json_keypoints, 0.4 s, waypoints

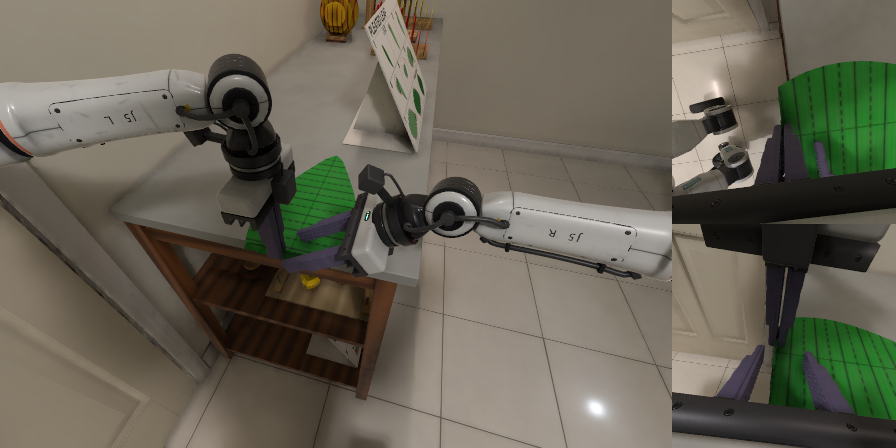R 453 130 18, 8 81 -57, 100 -9 0, 58. L 443 166 23, 0 0 -100, 100 -10 0, 3. Base. Head 10 46. Camera 149 14 407, 69 12 -72, 17 -99 0
{"right": {"points": [443.7, 31.9, 86.8, 414.0, 133.2, 17.7, 491.6, 126.0, 17.8]}, "left": {"points": [442.6, 166.4, 143.1, 454.4, 164.8, 23.1, 431.7, 167.1, 23.0]}, "base": [0.0, 0.0, 0.000], "head": [0.170, 0.799]}

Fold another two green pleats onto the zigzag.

{"right": {"points": [443.0, 32.2, 78.1, 413.2, 133.7, 9.3, 490.9, 126.5, 9.3]}, "left": {"points": [438.3, 167.4, 136.2, 448.1, 166.0, 16.2, 428.2, 167.9, 16.3]}, "base": [-0.1, 0.0, 0.000]}
